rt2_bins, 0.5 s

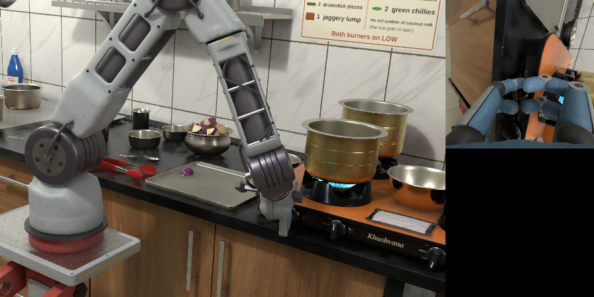R 605 -371 40, 74 19 -65, 62 17 76, 0, tips 1 3 146, 18 11 109, -18 11 109, -18 -11 108. Camera -476 -845 509, 83 49 -27, 53 -85 6

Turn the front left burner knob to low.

0 128 123 113 128 128 128 255 127 126 129 128 128 128 128 128 128 128 128 128
